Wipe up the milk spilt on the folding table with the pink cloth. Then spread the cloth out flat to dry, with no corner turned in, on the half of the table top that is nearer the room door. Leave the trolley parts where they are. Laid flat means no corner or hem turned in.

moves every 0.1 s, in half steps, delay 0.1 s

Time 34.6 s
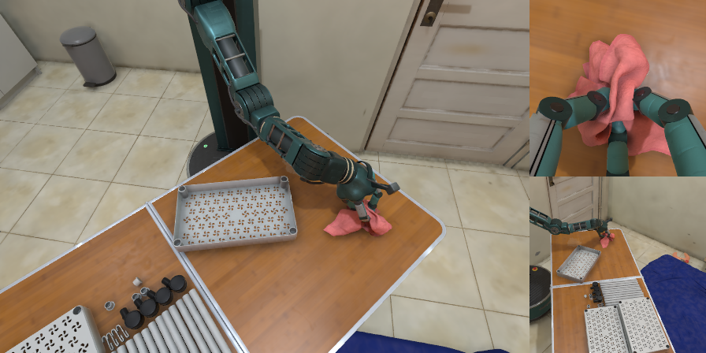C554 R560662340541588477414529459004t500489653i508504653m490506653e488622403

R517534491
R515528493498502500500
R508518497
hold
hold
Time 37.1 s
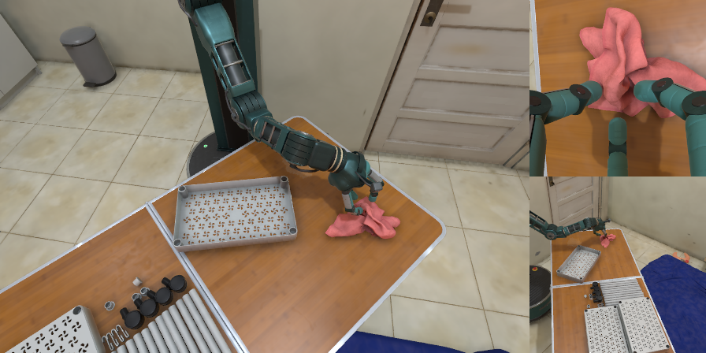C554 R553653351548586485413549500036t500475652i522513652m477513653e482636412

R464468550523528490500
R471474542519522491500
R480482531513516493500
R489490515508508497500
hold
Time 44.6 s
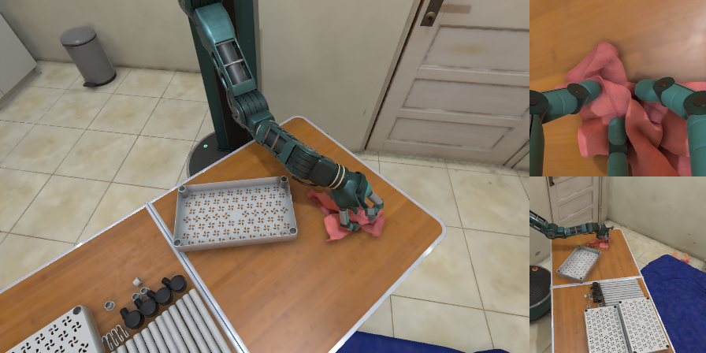C554 R557666341542589482411544510038t500473653i524514653m477514652e484632410

hold
Rt500505500i496497500m504498500
Rt500505500i495497500m504498500
Rt500505500i495497500m504498500
Rt500505500i495497500m504498500
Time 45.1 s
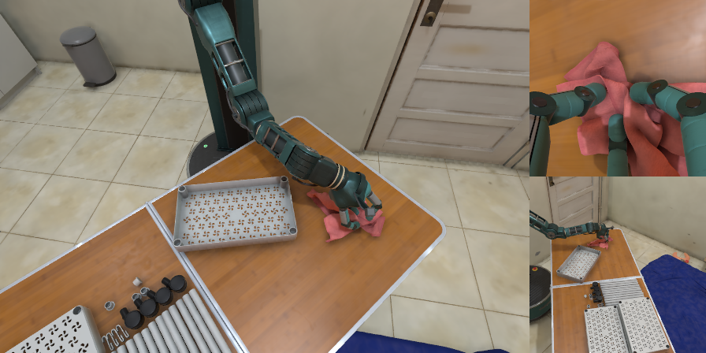C554 R557666341542589482411544510022t500481653i517510653m482510652e484632410

Rt500505500i495497500m504498500
Rt500505500i495497500m504498500
Rt500505500i495497500m504498500
Rt500505500i495497500m504497500
Rt500505500i495497500m504497500
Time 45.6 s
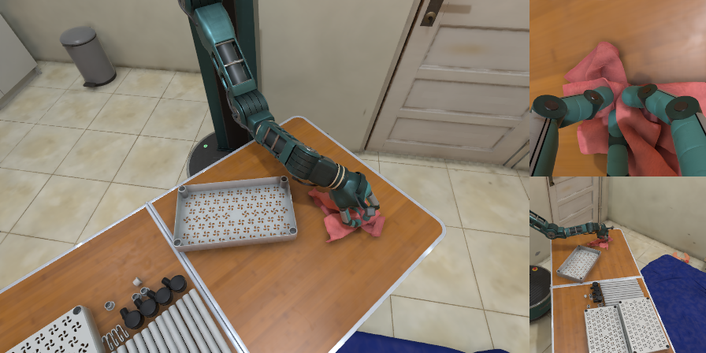C554 R557666341542589482411544510010t500488653i511506653m487507653e484632410

Rt500506500i494497500m505497500
Rt500506500i494497499m505497500
Rt500506500i494496499m505497500
Rt500508499i492496498m506497499
Rt500503498i496498498m507496499
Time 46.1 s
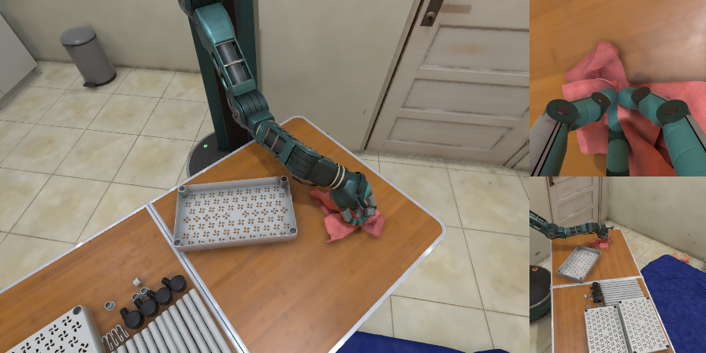C554 R557666341542589482411544510002t500492655i508505655m491505654e484632410

Rm508496498
Rt500507497i492496496m505497497
Rt500511496i487492493m509495494
Rt500515493i482489489m514492490
Rt500516491i479488486m517490488
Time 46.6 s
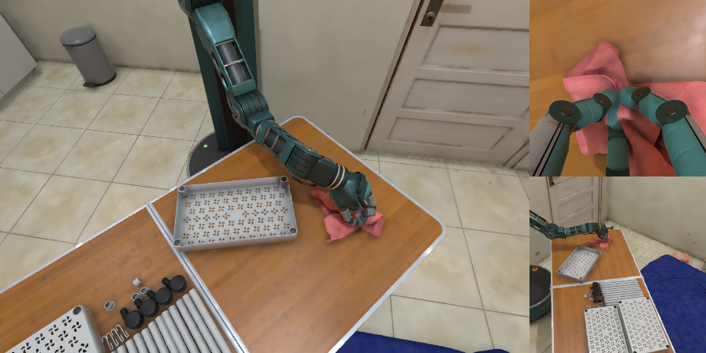C554 R557666341542589482411544510000t500493654i509505655m492504654e484632410

Rt500516491
Ri479488487
hold
hold
hold
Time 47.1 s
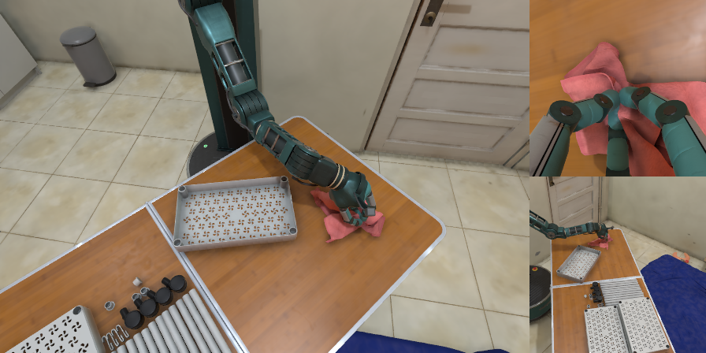C554 R557666341542589482411544510000t500494654i509505656m493504654e484632410

hold
hold
hold
hold
hold
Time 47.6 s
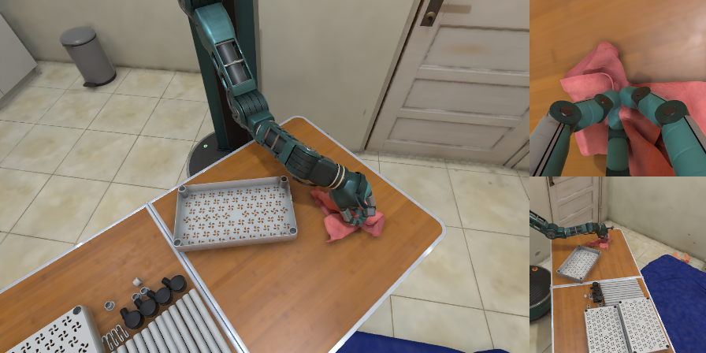C554 R557666341542589482411544510000t500495654i509505656m493504654e484632410

hold
hold
hold
hold
hold
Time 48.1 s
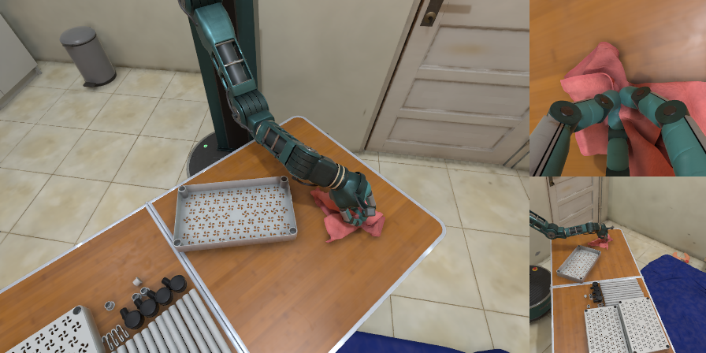C554 R557666341542589482411544510000t500495654i509505656m493504654e484632410

hold
hold
R499490510
R497478520500498500500
R494466532
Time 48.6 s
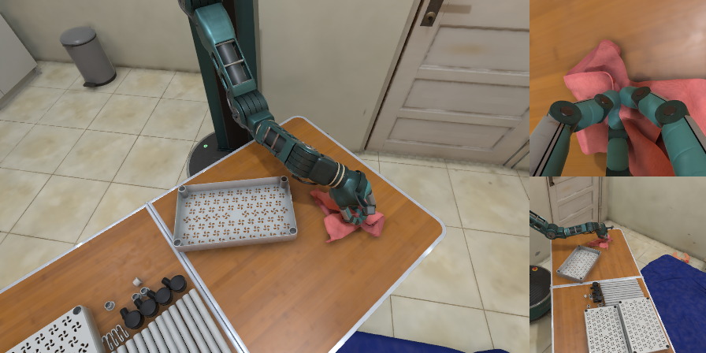C554 R556664343542589483411544510000t500495654i509505656m493504654e484633411

R491458541500498502500
R493454548
R492456552502496502500
R492464556
R490474557502496500500
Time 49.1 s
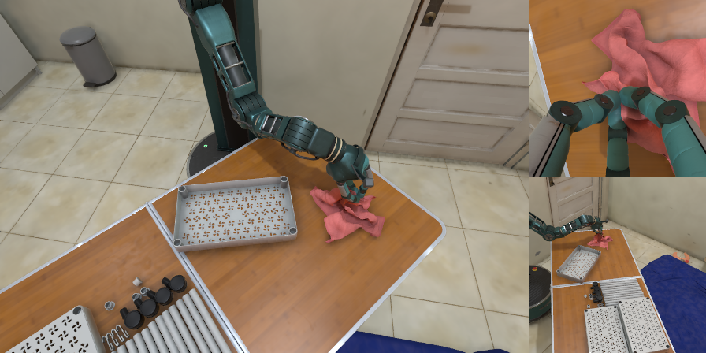C554 R554653355541590484410543508000t500495654i509505656m493504654e483639416

R490486559
R490494557502496502500
R492504558
R492510558
R492514558502498500500
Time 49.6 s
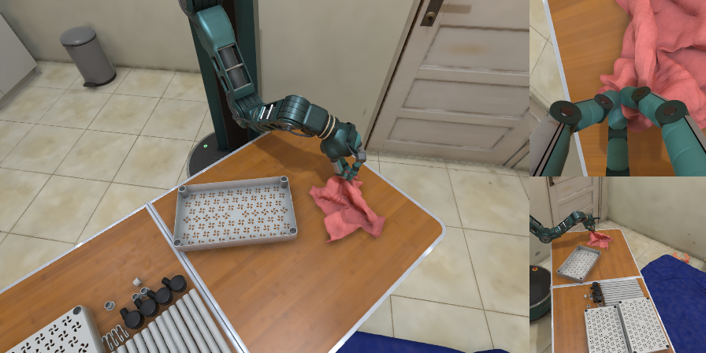C554 R552652371541590485410542507000t500495654i509505656m493504654e481646425

R492514558500496500500
R492514556500496502500
R492514554
R493512546
R494510534502498500500
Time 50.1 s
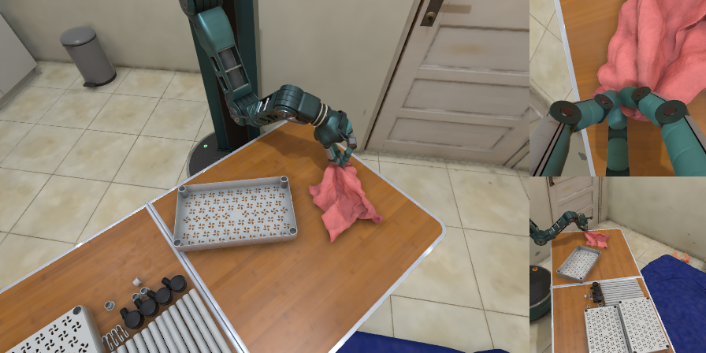C554 R549656385541590486409542505000t500495654i509505656m493504654e478652434

R497504518
hold
hold
hold
hold
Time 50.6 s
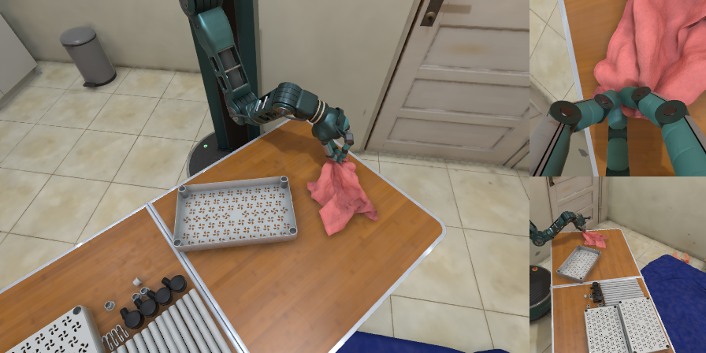C554 R549656387541590487409541504000t500495654i509505656m493504654e477653436

R498510494
R497522488
R493532483
R491536483
R491536481
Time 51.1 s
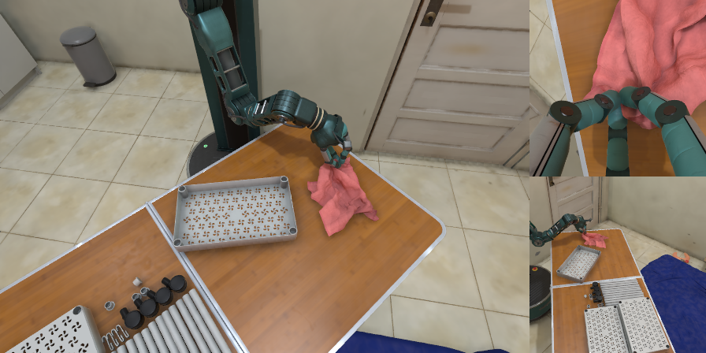C554 R548662384541590487409541504000t500495654i509505656m493504654e475654436

R493534481
R495530484
R495526488
hold
R496510498
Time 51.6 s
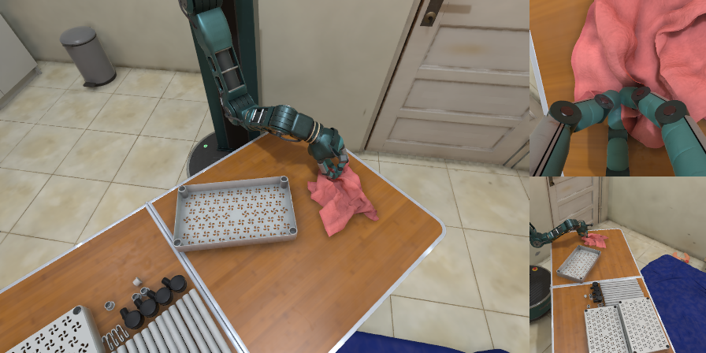C554 R547668380541590487409542504000t500495653i509505656m493504653e473654437

hold
hold
R500502498500500500500
hold
hold
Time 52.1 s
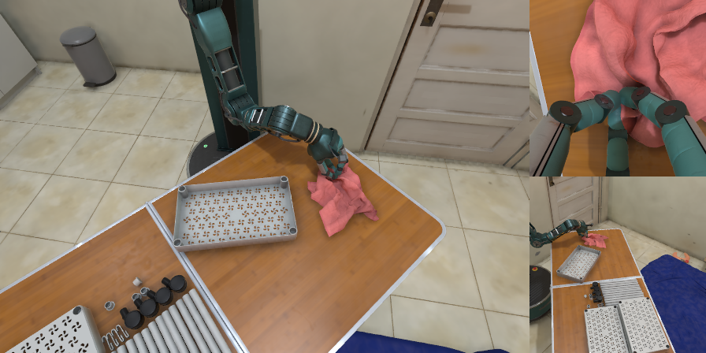C554 R547668380542590486410542504000t500495653i509505656m493504653e473654437

hold
hold
R500500500
hold
hold
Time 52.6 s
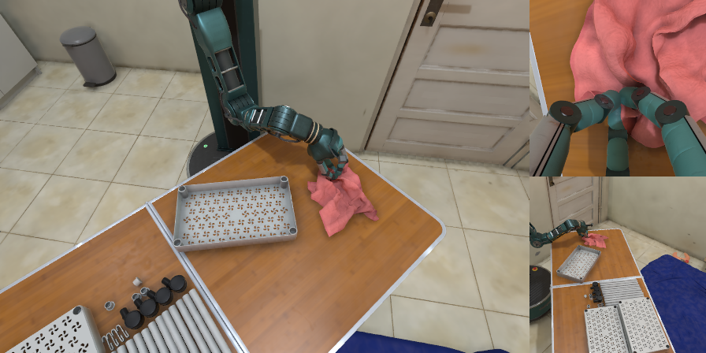C554 R547668380542590487409542504000t500495653i509505656m493504653e473654436

hold
hold
Rt500509494i485491489m511494492
Rt500494498i499499495m498501497
Rt500482500i511506497m487507499
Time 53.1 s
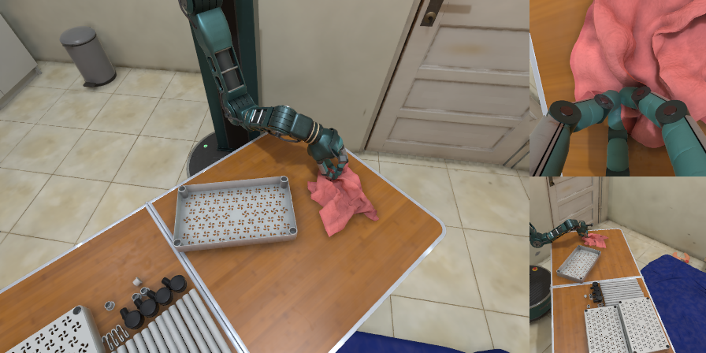C554 R547668380541590487409542504000t500494652i509505654m493504652e473654436

Rt500484499i514508498m485509500
Rt500484500i514508500m486508501
Rt500493500i507504500
Rm493504502
hold
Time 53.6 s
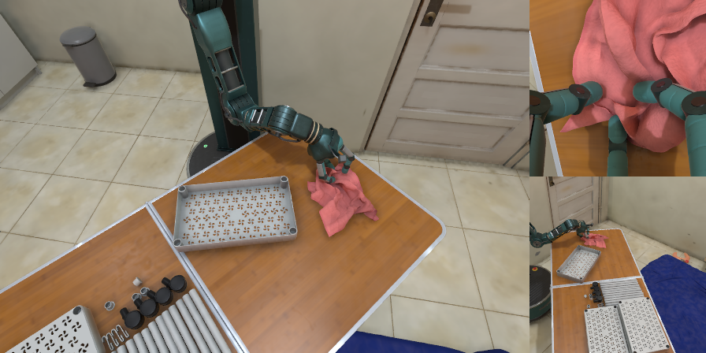C554 R547668380542590487409542504033t500474652i522513652m480512651e473654436

Rm494503502
hold
R500496500498500502500m494504502
R500486502496498504500m494504503
R502472500494496504500
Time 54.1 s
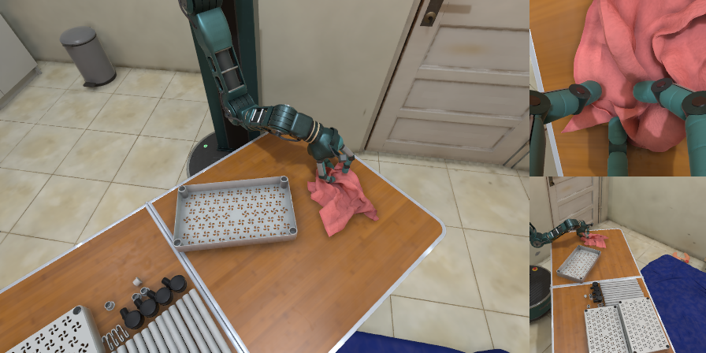C554 R547666380540590485409541502037t500474652i522513652m474515653e474654436

R502460496492494501500m499500501
R509458485492492501500m503498499
R518464473490492503500m504498499
R534474450486492503500m503498499
R545484433486490503500
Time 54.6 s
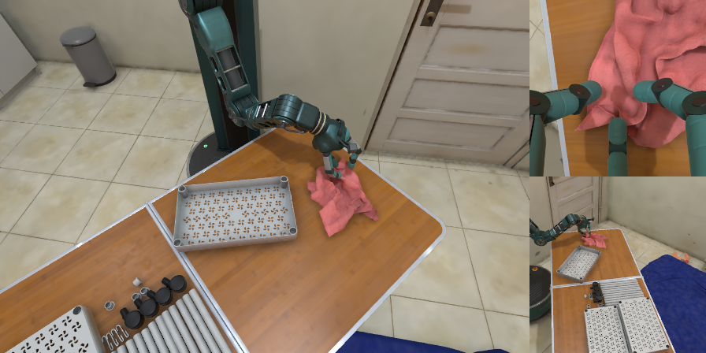C554 R551658374539590480408539493036t500474653i522513652m477513653e479649429

R554488418484488503500
R557490412482486505500
R559490410480486505500
R561488412480488503500
R556490418482488503500
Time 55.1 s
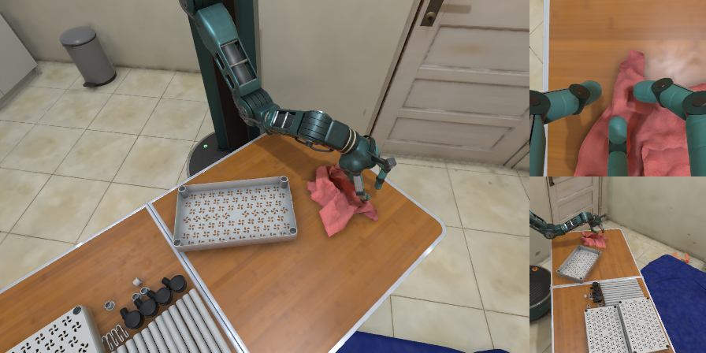C554 R565655352539587471408533477035t500474653i522513652m477513653e490633414

R547492427484490503500
R536492444488492501500
R525494464492494499500
R513498481
R503500492498500500500
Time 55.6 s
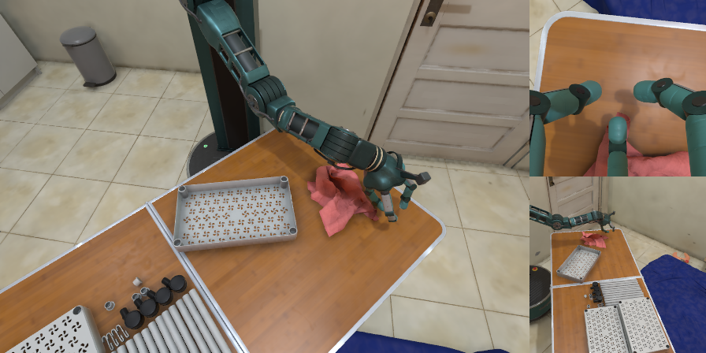C554 R574653339540585466410529468035t500474653i522513652m477513653e497618406

hold
hold
R500516504
R498534506
R498546506498498500500
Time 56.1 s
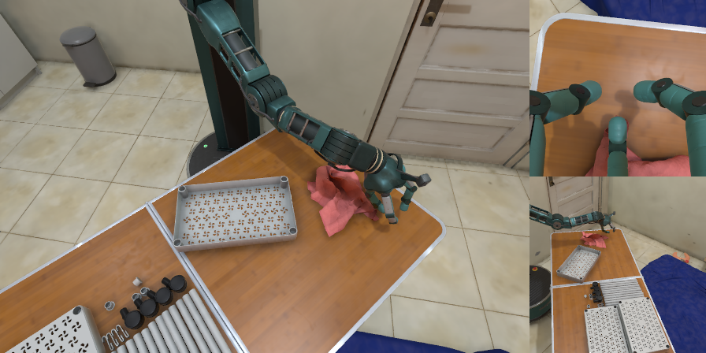C554 R574657339539585465410529468035t500474653i522513652m477513653e496619407

R498546504
R498546502
R498542502
R500532500
R500524500
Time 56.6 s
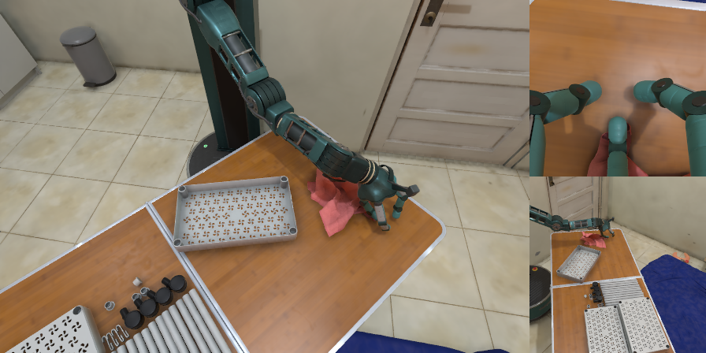C554 R573667340540585465410529467033t500474653i522513652m480511652e496621407

R502518500
R504514500500502500500m495503502
R512514499500508500500m494504503
R522514502502514500500m493504503
R538512503502524500500m491505504
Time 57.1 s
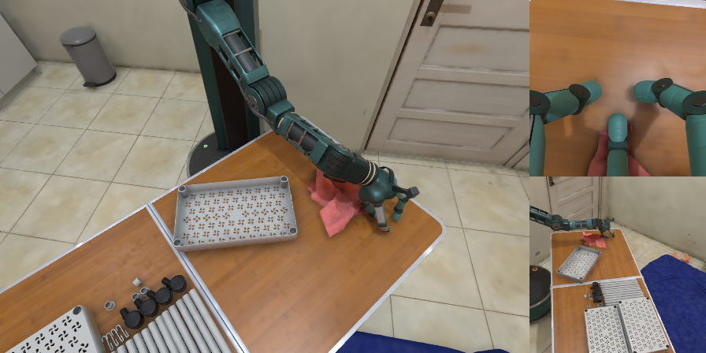C554 R575668339538585463408529472031t500474653i522513652m483510650e497620408

R550512506500532500500m490506504
R555512510496532498500m489506504
R555512514492526493500m488507504
R551512520485512489500m488507505
R550512526479500484500m487508505
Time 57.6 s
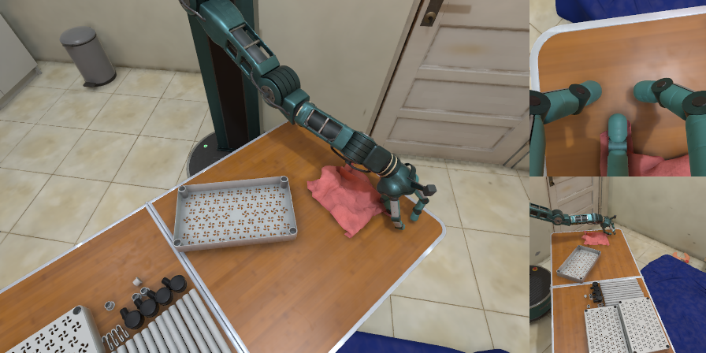C554 R588667341532581451406532491032t500474653i522513652m481511651e506616413

R548514530475494482500
R546512531475494484500m487508504
R530492524483496489500
R511472513492498493500m486508503
R472462496500498498500
